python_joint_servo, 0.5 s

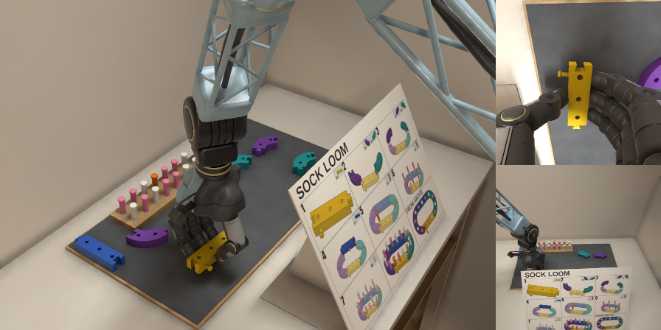R joints -5 48 -18 107 30 27 -30, 699 -100 58, 4 0 -100, 100 -8 4, 25, tips 0 -25 175, 30 24 178, 0 24 178, -30 24 178. Torso joints 554. Base. Camera 205 522 823, 45 -67 -59, -82 -57 2
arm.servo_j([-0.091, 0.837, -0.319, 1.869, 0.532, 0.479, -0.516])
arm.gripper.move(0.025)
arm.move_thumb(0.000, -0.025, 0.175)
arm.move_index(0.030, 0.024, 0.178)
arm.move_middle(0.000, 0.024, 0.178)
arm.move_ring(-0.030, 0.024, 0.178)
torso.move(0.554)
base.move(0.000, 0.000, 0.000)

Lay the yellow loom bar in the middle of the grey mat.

arm.servo_j([0.116, 0.871, -0.302, 1.787, 0.500, 0.519, -0.731])
arm.gripper.move(0.010)
arm.move_thumb(0.000, -0.012, 0.171)
arm.move_index(0.030, 0.016, 0.176)
arm.move_middle(0.000, 0.016, 0.176)
arm.move_ring(-0.030, 0.016, 0.176)
